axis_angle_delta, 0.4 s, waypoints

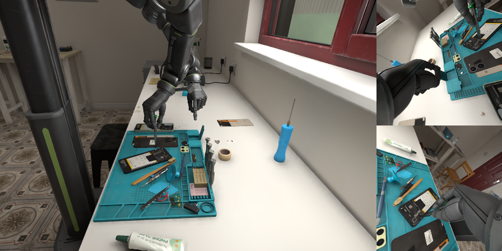R 258 -231 857, -3 1 -100, -87 -49 3, 3, tips 13 31 105, 20 46 106, 5 47 106, -8 34 52, -18 34 47. L 421 -120 842, -6 0 -100, -13 99 1, 0, tips 28 -65 79, 24 -89 104, 5 -33 54, -8 -32 49, -18 -31 46. Base. Camera 189 -866 1180, 25 86 -45, 96 -26 2

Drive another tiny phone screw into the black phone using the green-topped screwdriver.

right position: 0.0 0.0 0.0; rotation: 0.06 0.06 1.00 1.0; gripper: 0.0; thumb: -0.1 0.5 -0.1; index: 0.0 -0.1 -0.1; middle: 0.0 -0.4 -0.1; ring: 0.0 0.0 0.0; little: 0.0 0.0 0.0
left position: 0.0 0.0 0.0; rotation: -0.95 0.29 0.09 0.1; thumb: 0.0 0.0 0.0; index: 0.0 -0.3 -0.2; middle: 0.0 0.0 0.0; ring: 0.0 0.0 0.0; little: 0.0 0.0 0.0
base: 0.0 0.0 0.0
